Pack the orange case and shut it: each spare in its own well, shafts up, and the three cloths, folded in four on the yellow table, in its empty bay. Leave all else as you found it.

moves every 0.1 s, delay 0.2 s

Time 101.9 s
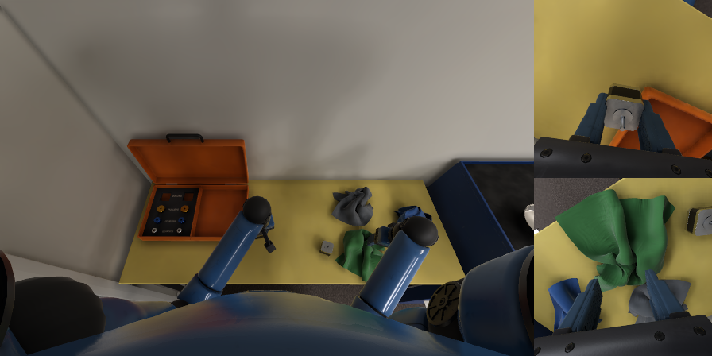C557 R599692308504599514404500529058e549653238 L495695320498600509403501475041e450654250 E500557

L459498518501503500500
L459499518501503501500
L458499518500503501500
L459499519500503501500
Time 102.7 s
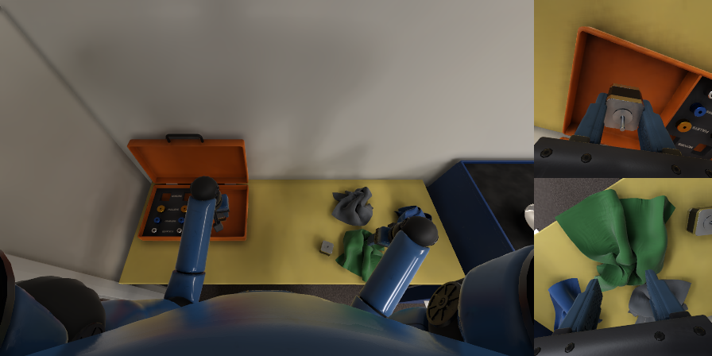C557 R599692308504599514404500529058e549653238 L456694337499600510401501485041e449653253 E500557

L459499518501503500500
L459498518501503501500
L459498518500503501500
L459498519500503501500
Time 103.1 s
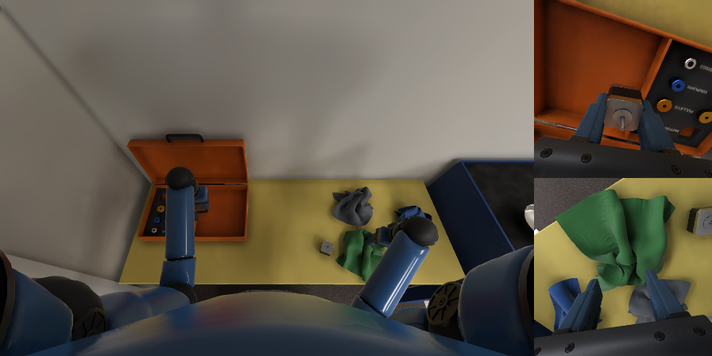C557 R599692308504599514404500529058e549653238 L437694344500600510401501490041e447653261 E500557

L459498519500503501500
L459498518500503500500
L459498518501503500500
L461499517501503501500
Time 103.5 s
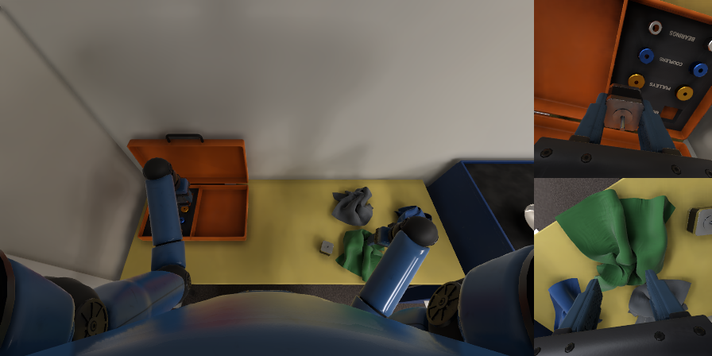C557 R599692308504599514404500529058e549653238 L419694353500600510400500494041e442650272 E500557

L464500516500502501500
L471504514500501500500
L477508512500501500500
L482513511
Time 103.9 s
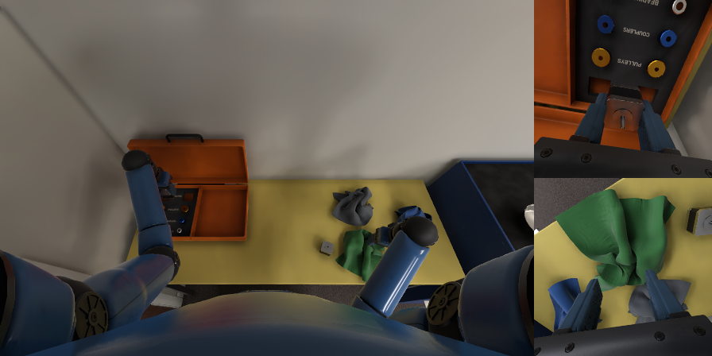C557 R599692308504599514404500529058e549653238 L402694360500600510400500499041e434646282 E500557

L484516510
L488514508
L492510505
L496504503
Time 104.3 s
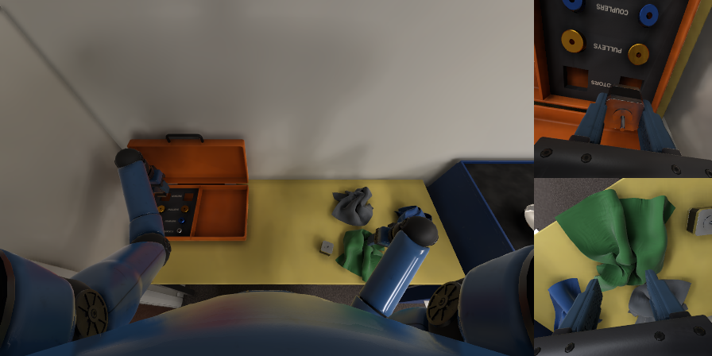C557 R599692308504599514404500529058e549653238 L394699365501600509400501500041e428641288 E500557

L499500500
hold
hold
hold
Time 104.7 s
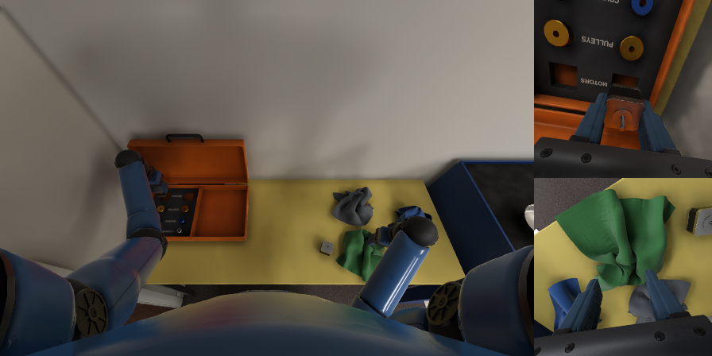C557 R599692308504599514404500529058e549653238 L390703367501600509400501500041e427640290 E500557

L500503500
L500507500
L500507500
L501507500
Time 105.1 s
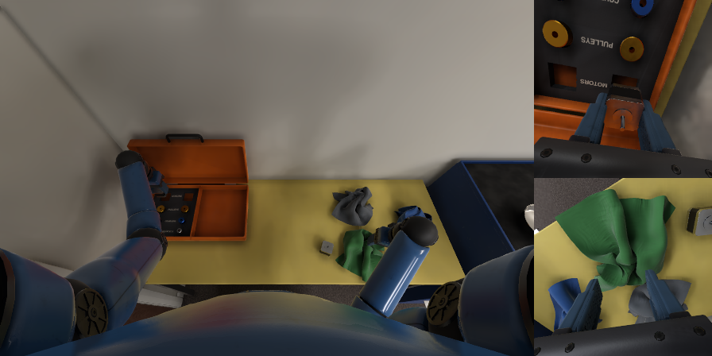C557 R599692308504599514404500529058e549653238 L390705367501600509400501500041e427640290 E500557

L501507500
L500507500
L500507500501500501500
L500507500
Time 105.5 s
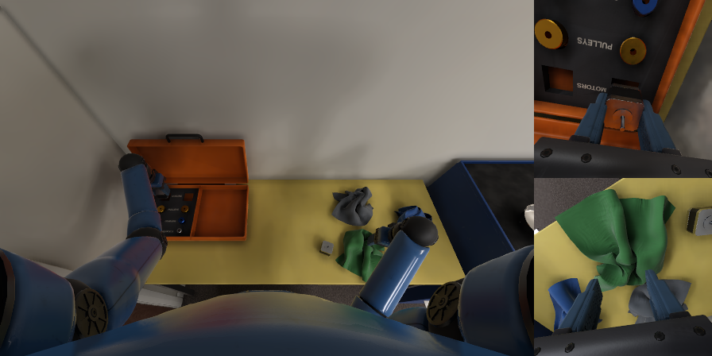C557 R599692308504599514404500529058e549653238 L390709367501600509400501500041e427640291 E500557

hold
hold
hold
hold
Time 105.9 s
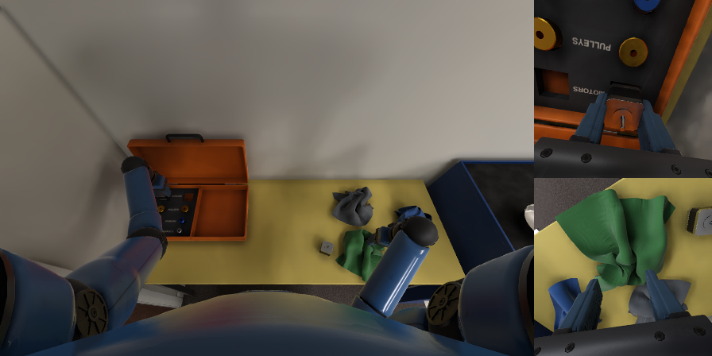C557 R599692308504599514404500529058e549653238 L390711367500599510400500500041e427640291 E500557

L500501499
L500503499
L500504499
L500503500
hold
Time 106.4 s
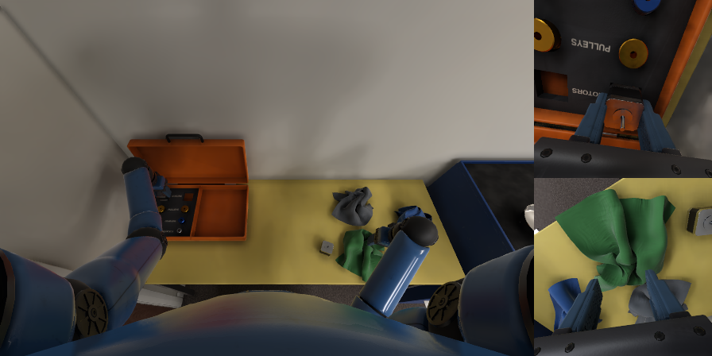C557 R599692308504599514404500529058e549653238 L390712367500599510400500500041e427640291 E500557

hold
hold
L501501499
L501503499
L500503500
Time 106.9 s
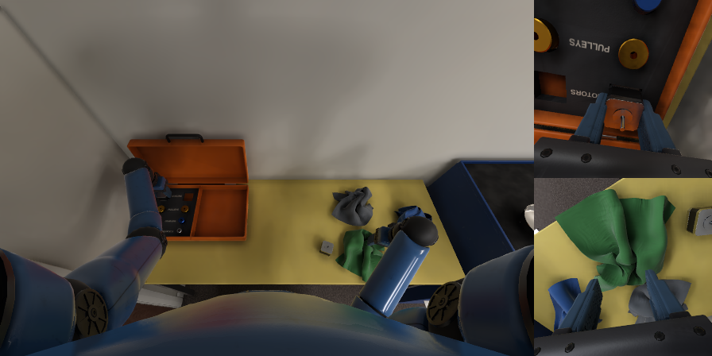C557 R599692308504599514404500529058e549653238 L390713367500599510400500500041e427640291 E500557

L500503500
L500503500
L500503499
hold
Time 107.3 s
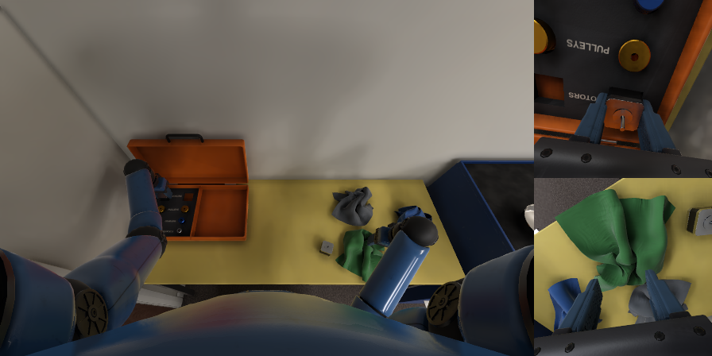C557 R599692308504599514404500529058e549653238 L390715367500599510400500500041e426639291 E500557

hold
L500501499500500500510
L500500499499500500509
hold
hold
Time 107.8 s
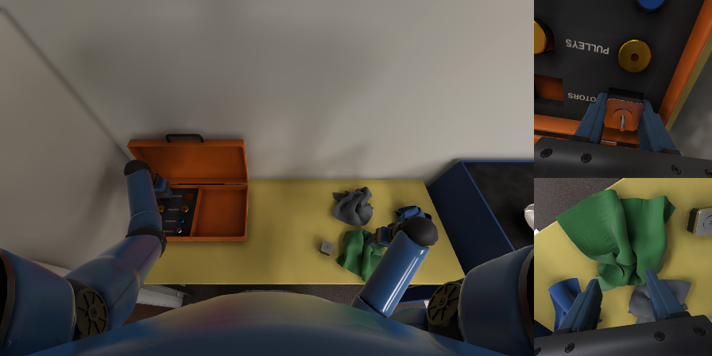C557 R599692308504599514404500529058e549653238 L390716367500599511400500500041e426639292 E500557

hold
hold
hold
hold
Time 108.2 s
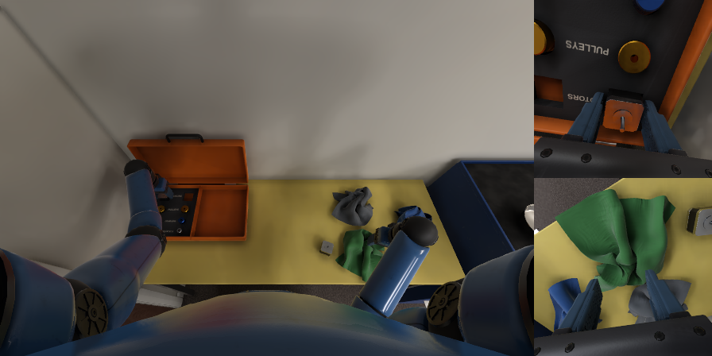C557 R599692308504599514404500529058e549653238 L390716367500600510400500500050e426639292 E500557

L500492500
L500483500
L500474499
L501468498
L505467497
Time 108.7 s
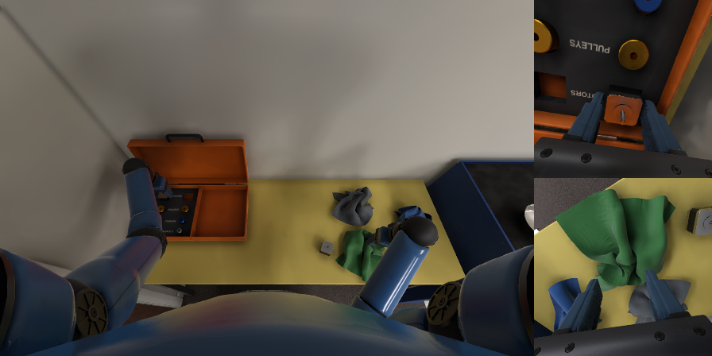C557 R599692308504599514404500529058e549653238 L390712367500600510400500500050e427640291 E500557

L512470495500501499500
L523479491500502499500
L533490488500503500503
L539497487500503500500
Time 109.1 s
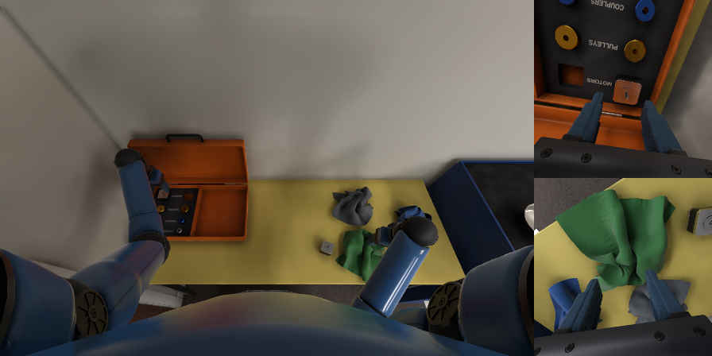C557 R599692308504599514404500529058e549653239 L393698365500599510400500500050e429642288 E500557

L541499486500503500500
L542499485500503500500
L542500485499503499500
L542500486499503499500
